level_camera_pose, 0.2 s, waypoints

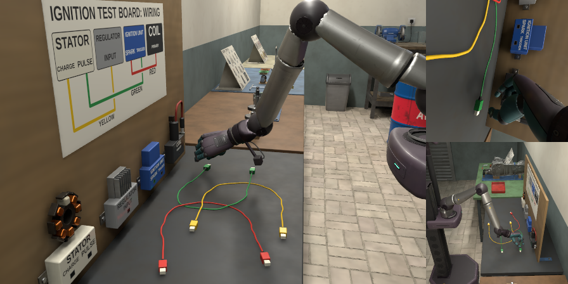R -33 468 1204, -41 62 67, -86 0 -52, 16, tips 15 25 124, 15 68 125, 6 44 74, -10 40 66, -22 39 59. Base. Camera 515, 0 32 95, 100 0 0
R492617551459562567414500448016t500500500i500500500m500500500r500500500l500500500 B500500500

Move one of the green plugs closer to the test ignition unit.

R493617551486564576402500482016t501500500
